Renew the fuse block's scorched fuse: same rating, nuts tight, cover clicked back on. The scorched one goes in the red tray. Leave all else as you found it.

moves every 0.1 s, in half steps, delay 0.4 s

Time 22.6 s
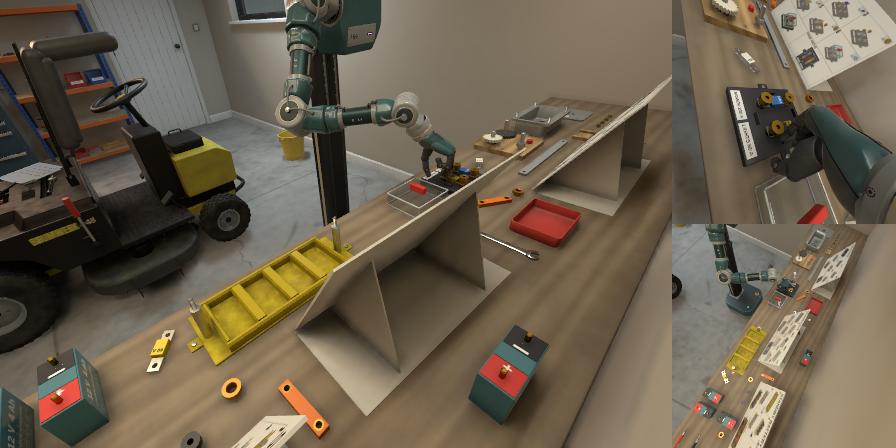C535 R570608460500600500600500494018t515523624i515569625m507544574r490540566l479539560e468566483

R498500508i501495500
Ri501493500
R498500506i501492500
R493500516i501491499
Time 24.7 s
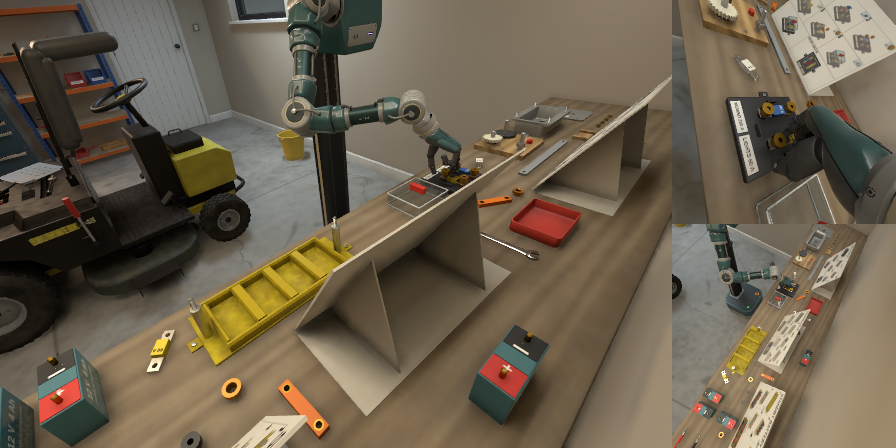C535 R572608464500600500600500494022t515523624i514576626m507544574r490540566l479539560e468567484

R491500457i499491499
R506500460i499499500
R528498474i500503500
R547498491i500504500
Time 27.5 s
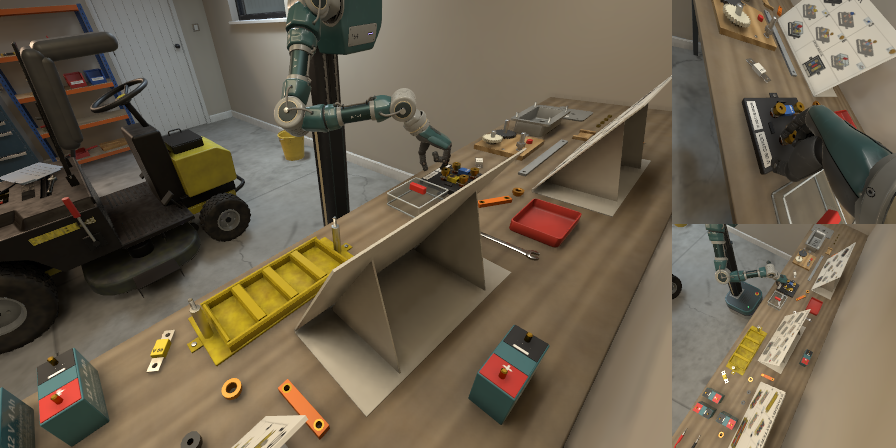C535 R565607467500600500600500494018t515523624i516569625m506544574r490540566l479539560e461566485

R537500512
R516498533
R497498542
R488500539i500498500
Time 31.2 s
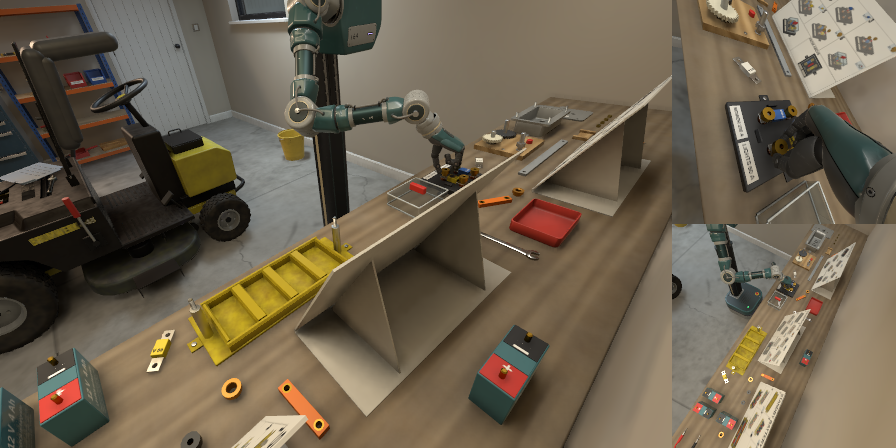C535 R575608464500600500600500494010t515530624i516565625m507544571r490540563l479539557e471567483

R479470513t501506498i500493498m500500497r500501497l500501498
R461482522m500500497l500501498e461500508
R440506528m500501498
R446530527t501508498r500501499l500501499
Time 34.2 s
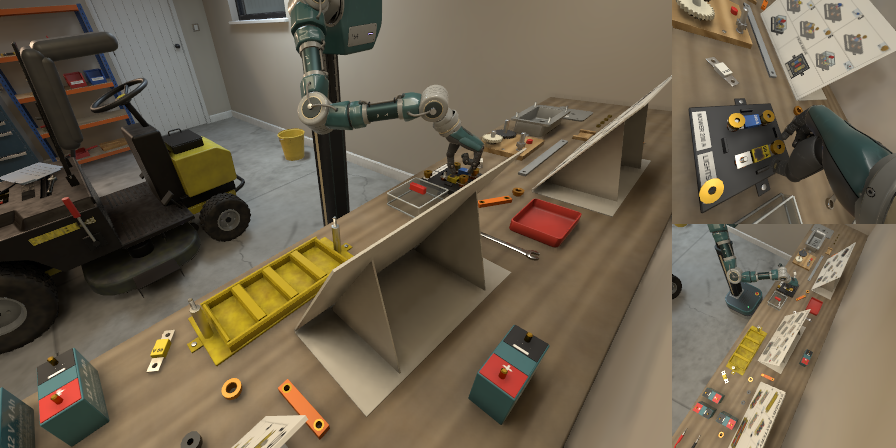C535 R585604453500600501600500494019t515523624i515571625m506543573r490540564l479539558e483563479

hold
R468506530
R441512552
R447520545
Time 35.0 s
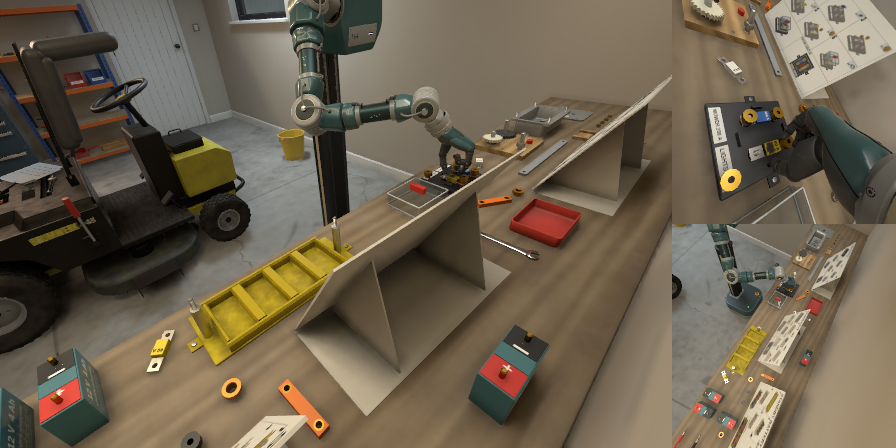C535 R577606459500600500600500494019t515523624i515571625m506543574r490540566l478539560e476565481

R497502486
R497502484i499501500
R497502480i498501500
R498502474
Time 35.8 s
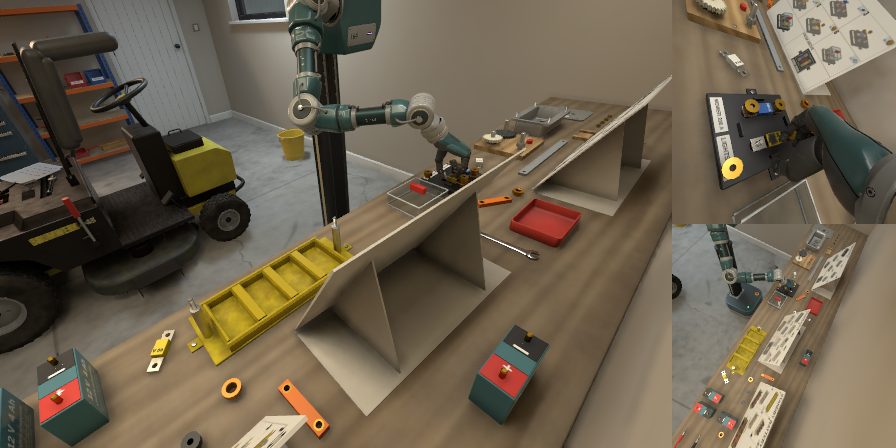C535 R576608455500600501600500495016t515523624i517565624m506543574r490540566l478539560e474565481

R544498497i499506500
R537498518i500499500
R514496535i501496499
R493498542
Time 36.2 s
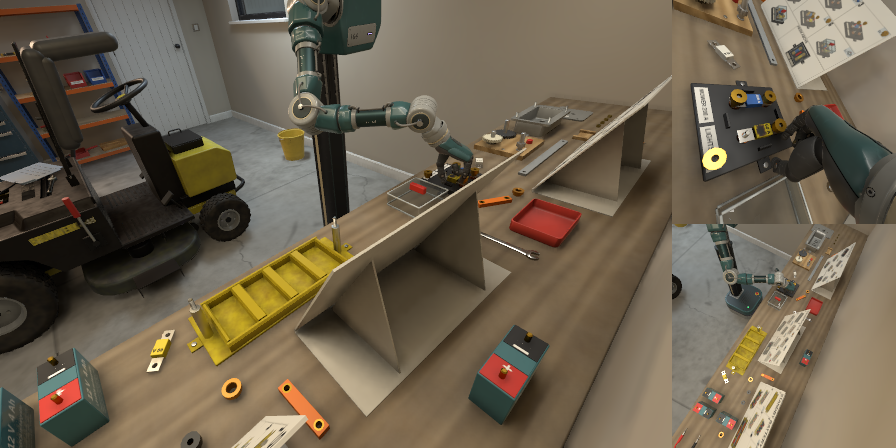C535 R576609449500600500600500494020t515523624i514572626m506543574r490540566l478539560e475563479

R484498537i501496499
R470500524i502493500
R457500511i502490499
R460502492i501488499
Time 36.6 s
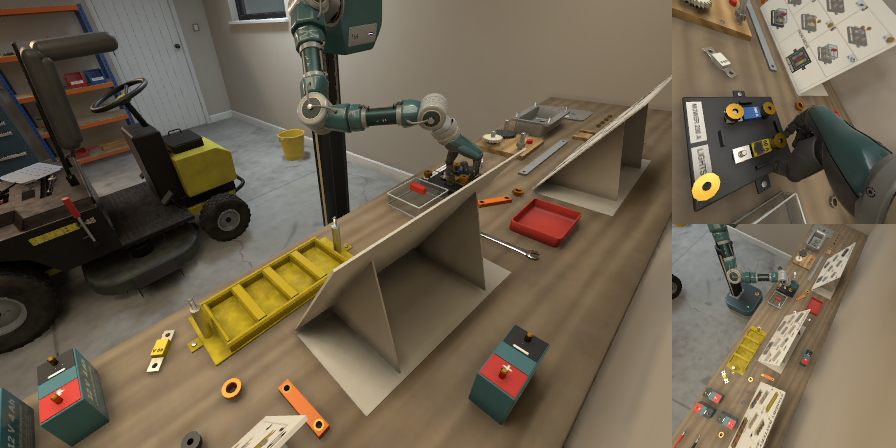C535 R582608453500600500600500494022t515523624i514576626m506543574r490540566l478539560e481564479

R474502472i500487498
R495500458i499492499
R512498461i499497500
R534498476i499503501
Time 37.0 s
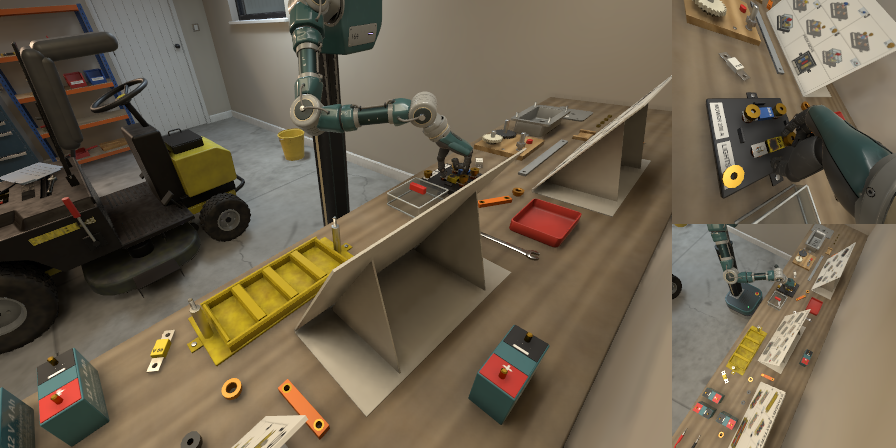C535 R577608457500600500600500495021t515523624i516575626m506543574r490540566l478539560e475565481

R546498495i499505501
R535498518
R514498535i500504500
R495500542
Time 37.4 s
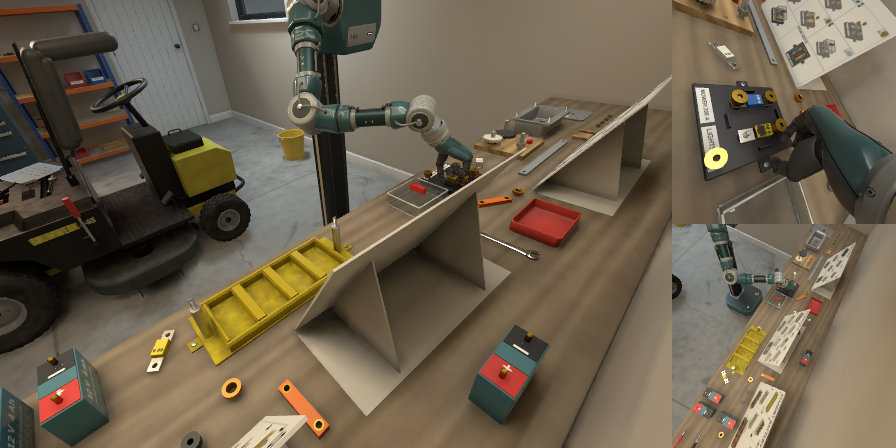C535 R576608449500600500600500494016t515523624i516565625m506543574r490540566l478539560e475563479

R485500541
R468500528i501494499
R455500513i501491499
R460500492i501489499
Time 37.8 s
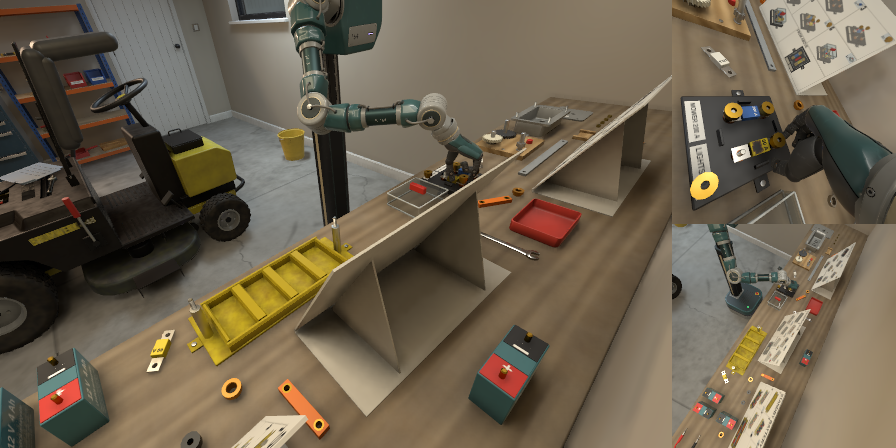C535 R582608453500600500600500494022t515523624i514577626m506543574r490540566l478539560e480564480

R474500472i500488499
R493500457i499493499
R510500461i499498500
R534498476i499503500
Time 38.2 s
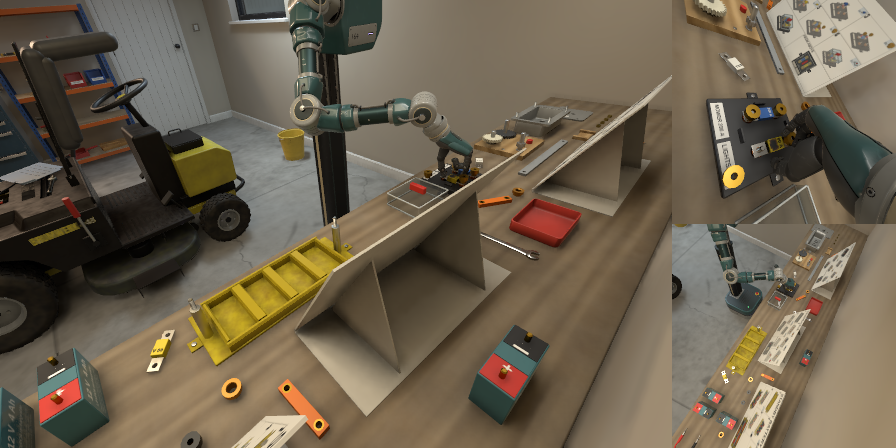C535 R577608457500600500600500495021t515523624i516575626m506543574r490540566l478539560e475565481

R546498495i499504501
R535498518
R514498535i500503500
R493498542i500502500
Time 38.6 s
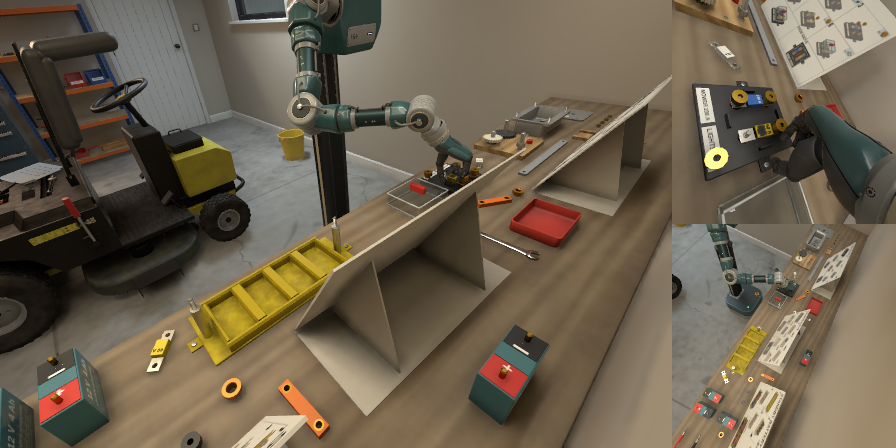C535 R577608449500600500600500494017t515523624i515567625m506543574r490540566l478539560e477563478

R484500539
R468500528i501494499
R457502513i502491499
R460502492i501488499
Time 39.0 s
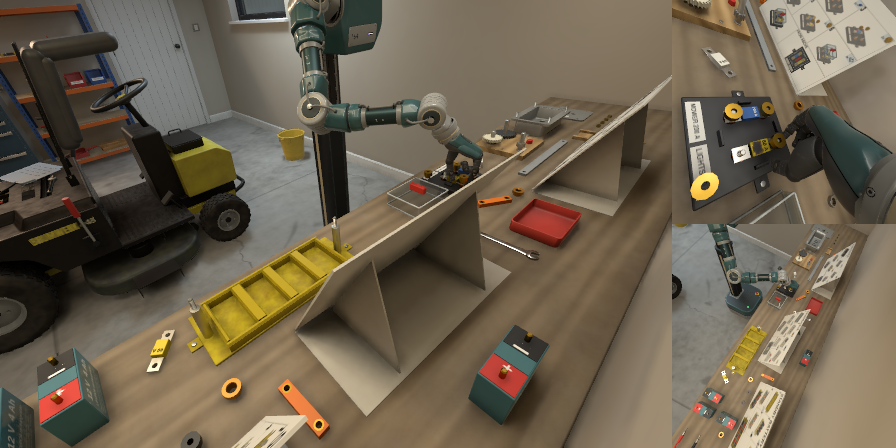C535 R582608453500600500600500494022t515523624i514577626m506543574r490540566l478539560e480564480

R474500470i500488499
R493498457i499492499
R510500461
R534500476i499502500
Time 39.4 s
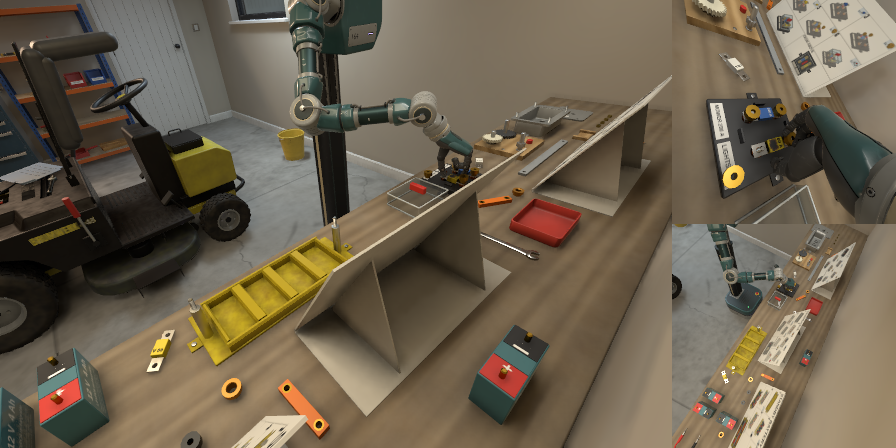C535 R577608457500600500600500495022t515523624i516576626m506543574r490540566l478539560e475565481

R546498495i499505501
R535496518
R514498533i500504500
R498500528i500502500
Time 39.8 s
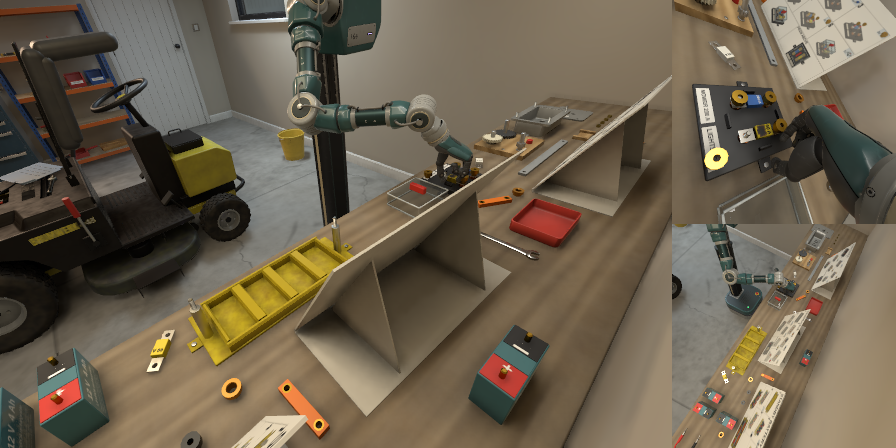C535 R576608449500600501600500494017t515523624i516566625m506543574r490540566l478539560e475563479

R495500516
Ri501496500
Ri501494499
R498500508i502492499
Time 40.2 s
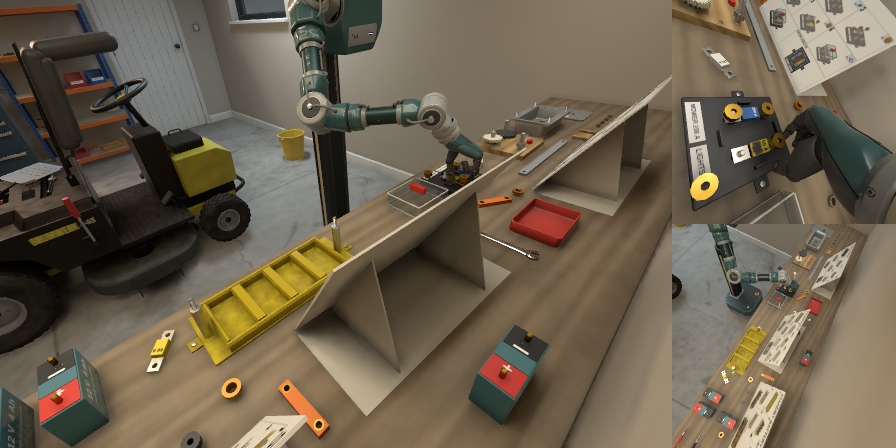C535 R583608452500600500600500494021t515523624i514574626m506543574r490540566l478539560e481563479

R493500518i502492499
R484500527i502491499
R468500524i501490499
R455500511i501488498
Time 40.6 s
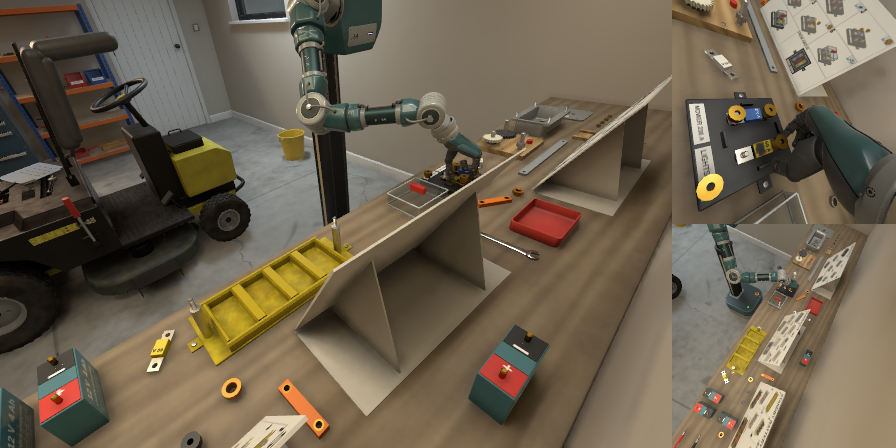C535 R582608453500600500600500494022t515523624i514576626m506543574r490540566l478539560e480564479

R459502489i500488498
R476502472i499491498
R496500466i499502501
R512498465i499505501
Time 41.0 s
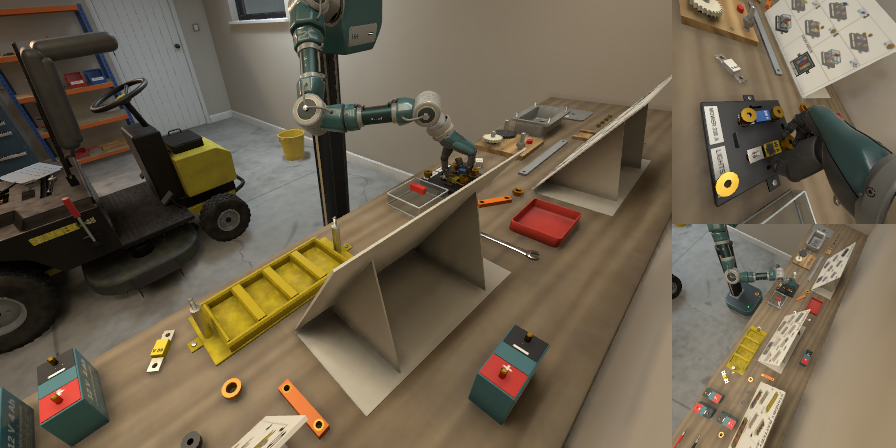C535 R579608457500600500600500495021t515523624i516574626m506543574r490540566l478539560e477565480

R532498476i499506501
R547498493
R535498518
R514498535i500502500
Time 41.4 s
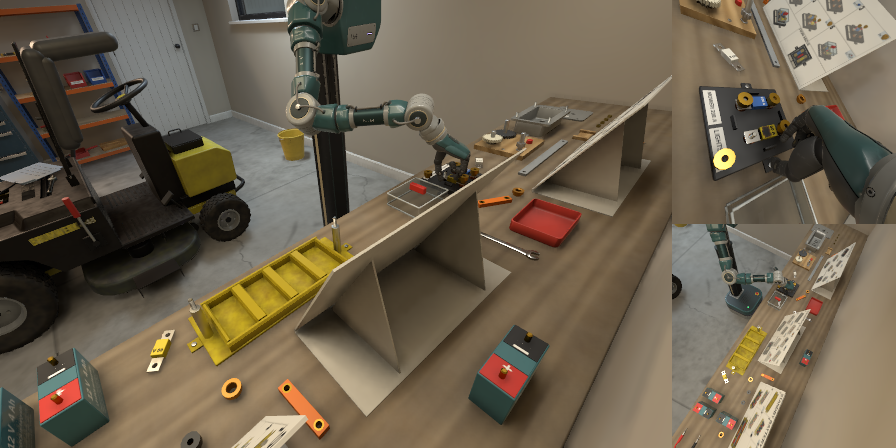C535 R575608451500600500600500494017t515523624i516566625m506543574r490540566l478539560e473563479

R493498542
R483500541i501498500
R468500528i501493500
R457502511i501490499
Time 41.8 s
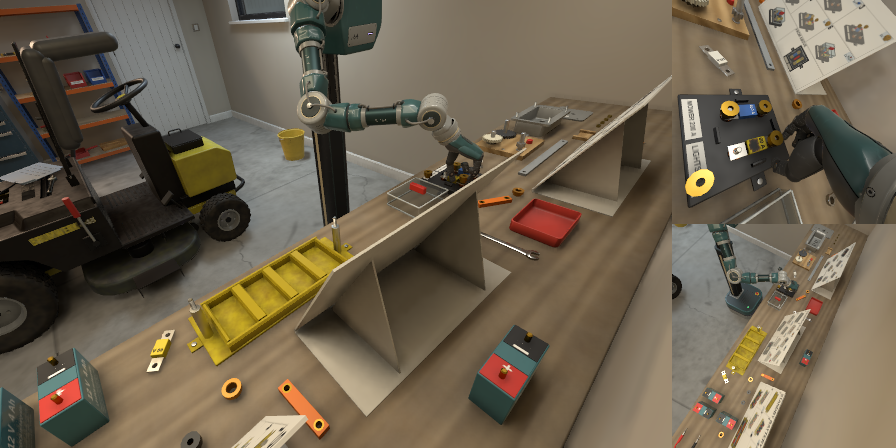C535 R582608450500600500600500494019t515523624i514572625m506543574r490540566l478539560e481563478

R461502490i501488499
R474502472i500487498
R493500457
R510498461
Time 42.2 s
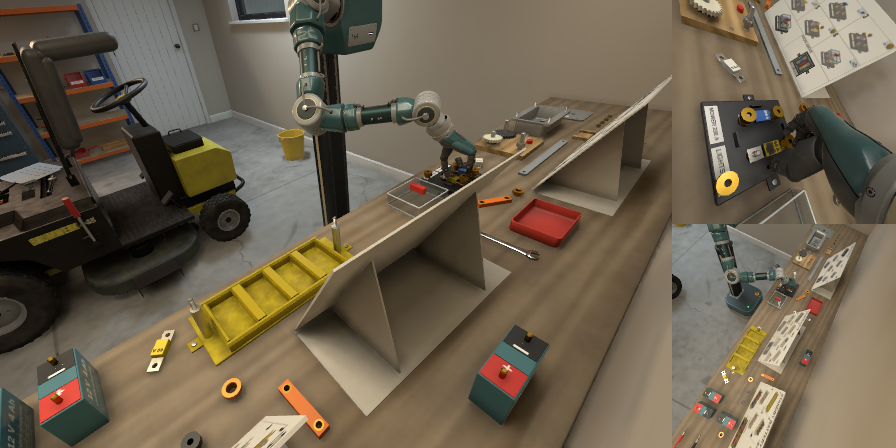C535 R579607457501600500600499495023t515523624i515579626m506543574r490540566l478539560e477565480

R534498476i499503501
R546498495i499504501
R535498518i500504501
R512498535i500503500
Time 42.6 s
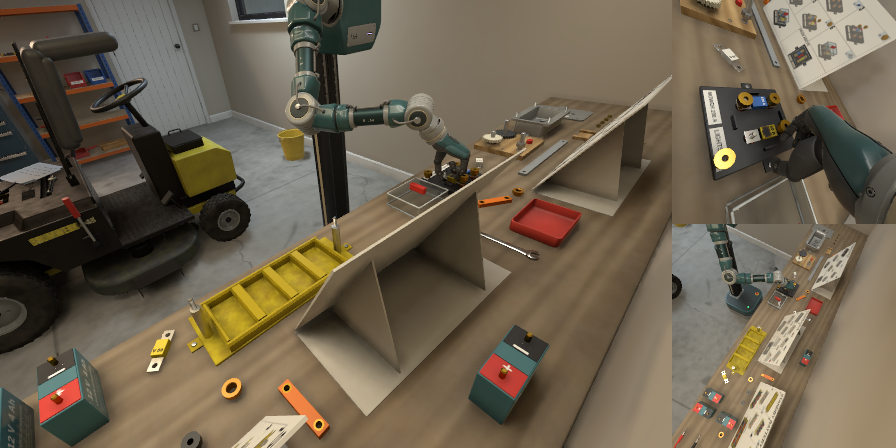C535 R575608451500600500600500494017t515523624i516566624m506543574r490540566l478539560e473563479

R493498542i500502500
R485500541
R470500528i501494499
R457500511i501491499
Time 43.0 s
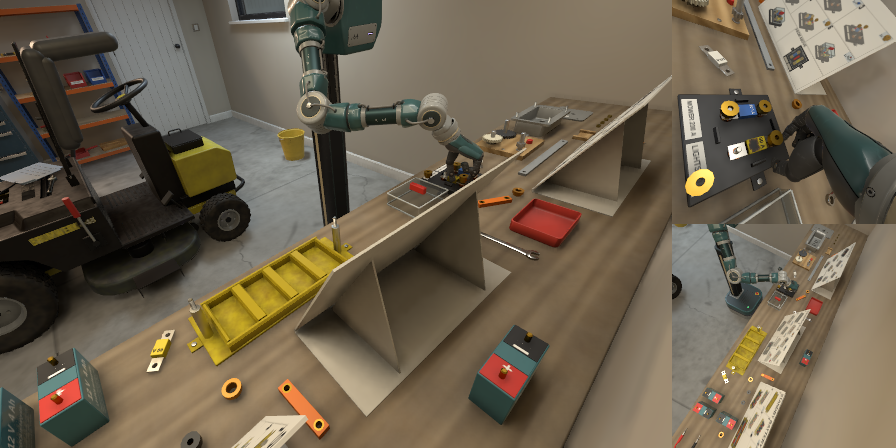C535 R582608450500600500600500494019t515523624i515571626m506543574r490540566l478539560e481563478

R459500489i501490499
R474502472i500489499
R491500457i499492499
R511500459
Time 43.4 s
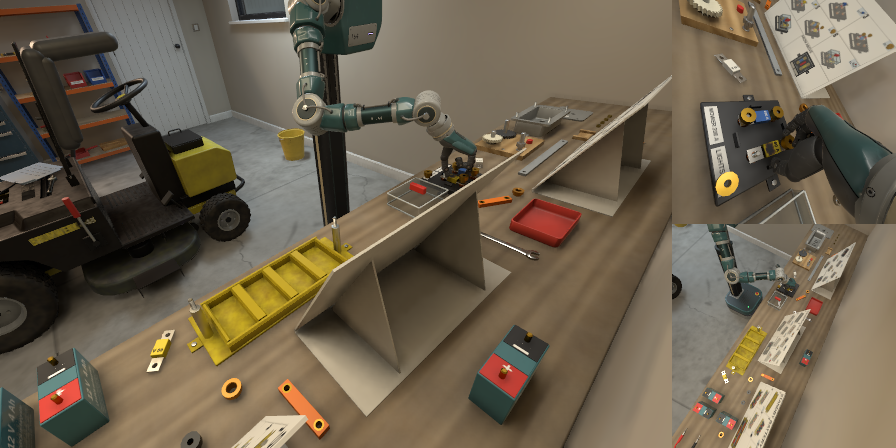C535 R579607457500600500600500495023t515523624i515578626m506543574r490540566l478539560e477564480

R534498474i499501500
R548498495i499504500
R535498518
R512498537i500504501
